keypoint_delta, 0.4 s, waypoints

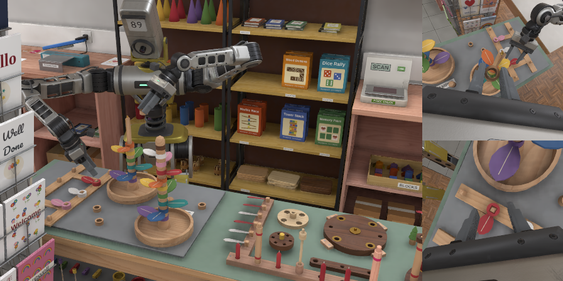R -437 851 1582, 46 88 13, 29 -1 -96, 52. L -232 606 1565, -62 69 -38, -52 0 85, 26. Base. Camera 1800, 0 42 91, 100 0 0

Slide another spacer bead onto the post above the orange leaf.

R499514504499502497498501497 L492494502513498475486498520 B500500500
